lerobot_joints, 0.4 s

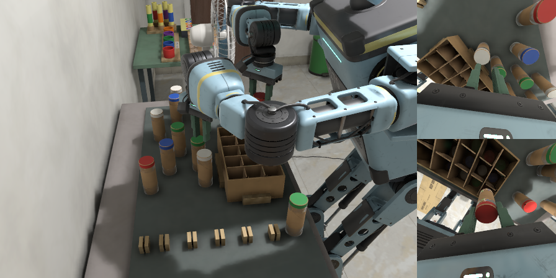R joints 112 25 -84 128 94 -95 54, 325 -60 209, 1 0 -100, 76 -65 1, 43. L joints 108 24 -85 92 -93 94 -62, 507 84 182, 0 0 -100, 76 -65 0, 26. Torso joints 449. Base. Camera 475 909 752, 1 -81 -58, -100 1 -3
{"right_j1.pos": 111.8, "right_j2.pos": 24.7, "right_j3.pos": -83.8, "right_j4.pos": 128.0, "right_j5.pos": 93.6, "right_j6.pos": -95.1, "right_j7.pos": 53.7, "right_grip.pos": 39, "left_j1.pos": 108.5, "left_j2.pos": 23.7, "left_j3.pos": -85.0, "left_j4.pos": 92.3, "left_j5.pos": -92.5, "left_j6.pos": 93.8, "left_j7.pos": -62.0, "left_grip.pos": 24, "t1.pos": 448.7, "forward.pos": 0.0, "left.pos": 0.0, "turn_left.pos": 0.0}

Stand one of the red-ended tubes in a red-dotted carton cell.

{"right_j1.pos": 111.3, "right_j2.pos": 24.9, "right_j3.pos": -84.2, "right_j4.pos": 128.2, "right_j5.pos": 92.9, "right_j6.pos": -94.9, "right_j7.pos": 53.8, "right_grip.pos": 35, "left_j1.pos": 108.5, "left_j2.pos": 23.7, "left_j3.pos": -85.0, "left_j4.pos": 92.3, "left_j5.pos": -92.6, "left_j6.pos": 93.8, "left_j7.pos": -62.0, "left_grip.pos": 24, "t1.pos": 448.7, "forward.pos": 0.0, "left.pos": 0.0, "turn_left.pos": 0.0}
